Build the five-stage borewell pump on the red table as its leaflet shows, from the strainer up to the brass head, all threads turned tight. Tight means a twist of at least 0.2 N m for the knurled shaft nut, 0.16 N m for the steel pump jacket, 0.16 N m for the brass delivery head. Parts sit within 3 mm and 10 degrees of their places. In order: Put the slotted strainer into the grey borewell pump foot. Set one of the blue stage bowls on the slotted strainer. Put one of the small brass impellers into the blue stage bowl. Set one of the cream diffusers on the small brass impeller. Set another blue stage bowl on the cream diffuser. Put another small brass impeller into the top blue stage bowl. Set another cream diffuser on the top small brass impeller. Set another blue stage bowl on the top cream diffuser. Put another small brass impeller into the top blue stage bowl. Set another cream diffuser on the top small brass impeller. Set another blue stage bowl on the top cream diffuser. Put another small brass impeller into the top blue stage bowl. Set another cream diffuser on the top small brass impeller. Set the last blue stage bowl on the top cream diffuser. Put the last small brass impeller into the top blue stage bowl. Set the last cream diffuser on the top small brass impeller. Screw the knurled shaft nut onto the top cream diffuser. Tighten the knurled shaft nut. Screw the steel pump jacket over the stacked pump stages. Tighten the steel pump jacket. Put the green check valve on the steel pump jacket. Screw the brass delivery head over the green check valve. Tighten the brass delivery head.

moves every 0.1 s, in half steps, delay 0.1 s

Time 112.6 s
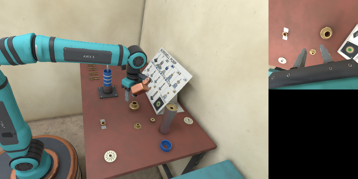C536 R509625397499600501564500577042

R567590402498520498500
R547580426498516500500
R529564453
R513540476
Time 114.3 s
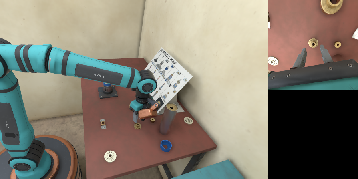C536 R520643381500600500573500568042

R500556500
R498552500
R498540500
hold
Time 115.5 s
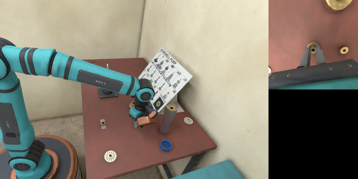C536 R521654381500600500573500568018

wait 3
R498482502
R495464505
R486434519500494500500
R471408537500488500500
R454390562500480500500
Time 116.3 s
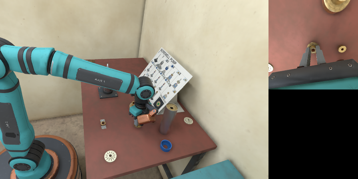C536 R520650381500600500573500569018

R439382581500476500500
R430382595500472500500
R424386604500468502500
R421392610500464502500
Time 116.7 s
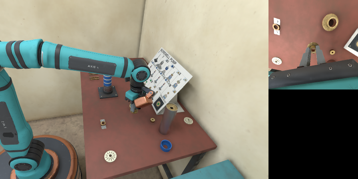C536 R514635390501600500566500575018

R418396613502462502500
R415400615502462500500
R415402616502462500500
R413408618502462500500
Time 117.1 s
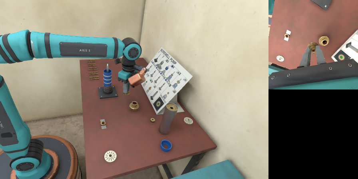C536 R500617409500600499548500587018

R412412620502462502500
R409416623502464502500
R409422623502468502500
R409434623502472500500
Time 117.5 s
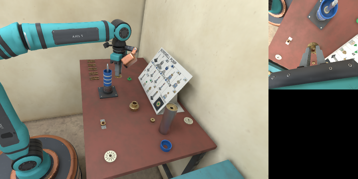C536 R486603428500600499530501595018

R415450616502476500500
R430476593502482500500
R451498565502488500500
R472510533
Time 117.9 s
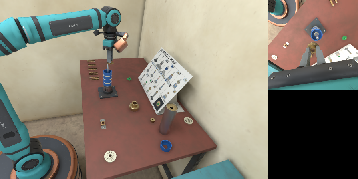C536 R473594446501600499516500599018

R487508513
hold
hold
R498498500
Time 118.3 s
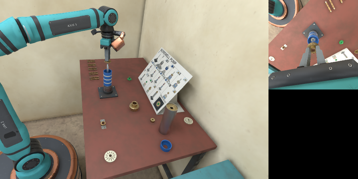C536 R470596450500600500514500599018

hold
R498500498
R497508497500498500500
R497518497
R497526497
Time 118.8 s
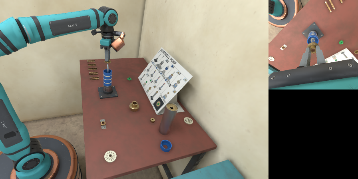C536 R470596450500600500514500599018

R497528497
R497528497
R498528500
R498532500
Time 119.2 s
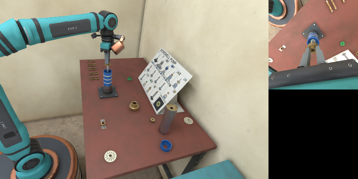C536 R470601450500600500513500599018

R498536500
R498546498
R498556500
R498552500
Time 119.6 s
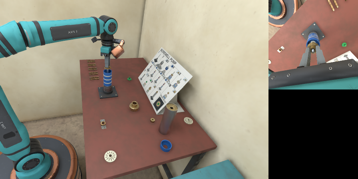C536 R470608450500600500513500599018

R498540500
R496522499
hold
hold
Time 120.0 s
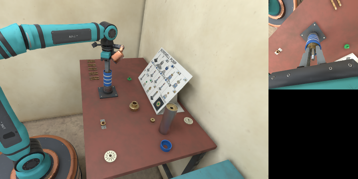C536 R470614450500600500513500599018

hold
hold
R498498500
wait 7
R498498500500500500515
hold
hold
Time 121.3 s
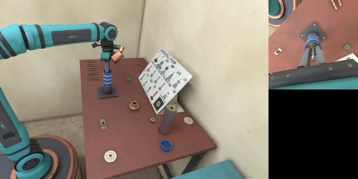C536 R470614450500600500513500599026

R498496498
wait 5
R497498495
hold
hold
hold
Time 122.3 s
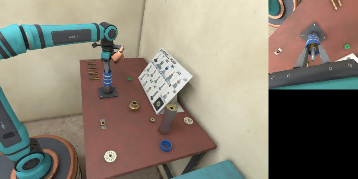C536 R470614450500600500513500599033

R498496498
R498486500
R498470500
R498440500
R497414493
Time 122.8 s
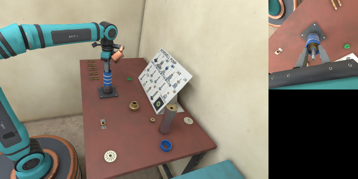C536 R470613450500600500513500599033

R501396467500498500500
R508400436
R515428393500496500500
R520466361500494500500
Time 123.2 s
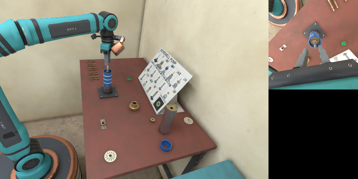C536 R470599447500600500512500599033

R523500341500494500500
R522522333500494500503
R522538333500492500500
R524546333498492500510
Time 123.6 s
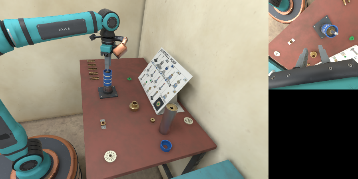C536 R474596425500600501509499600036

R524552335498492500500
R523558337498492500512
R523564339498492498500
R523566341498490498511
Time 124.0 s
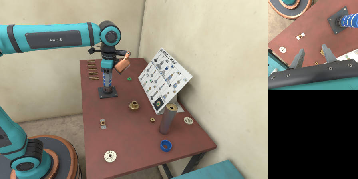C536 R479604399499600501505499600058

R522570343497490497500
R522574343496490499505
R522580345496492499500
R521584347498492500500
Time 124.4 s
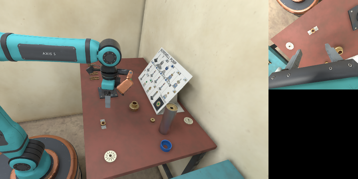C536 R483615375500600501500499600074

R520588351498492500500
R522594355
R519598367498494500500
R516600383
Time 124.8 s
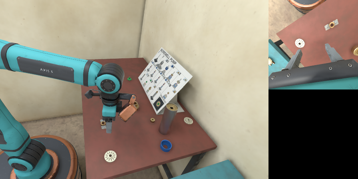C536 R487628352500600501496499600074

R511590414498496500500
R506570446
R502544474
R500522490
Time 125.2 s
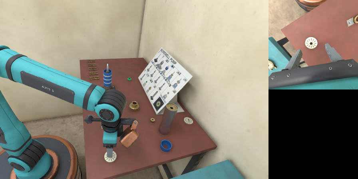C536 R489642337499600501494499600074

hold
hold
hold
hold
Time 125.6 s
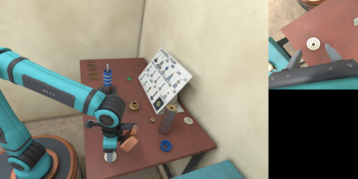C536 R490645335500600500494500600074

hold
hold
R497498503
hold
hold
R500498502
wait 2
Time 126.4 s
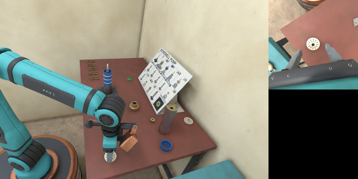C536 R490645336500600500494500600074

R498512500
R498528500
R498548500
R500558500
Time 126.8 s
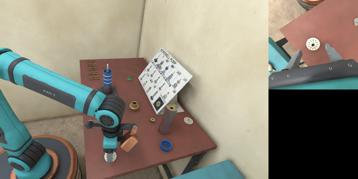C536 R490647336500600500494500600074

R500552500
R498540500
hold
hold
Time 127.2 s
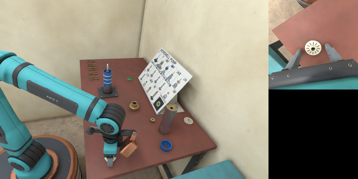C536 R490655336500600500494500600074

R498502502
hold
R500498502500500500472
hold
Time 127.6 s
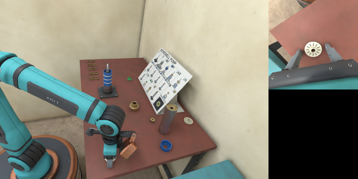C536 R490657336500600500494500600074

hold
R498498500
hold
hold
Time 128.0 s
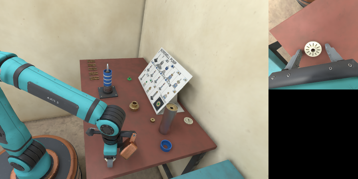C536 R490657336500600500494500600070

hold
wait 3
R498484502
R497464505
R496430520
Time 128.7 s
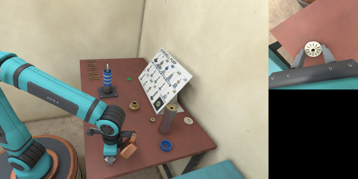C536 R490656336500600500494500600050

R492400537
R488380565
R484372591
R481376613
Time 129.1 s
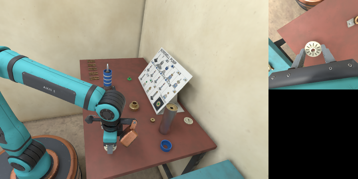C536 R489641342500600500494500600050

R478382626
R476394636
R475402642
R474408648
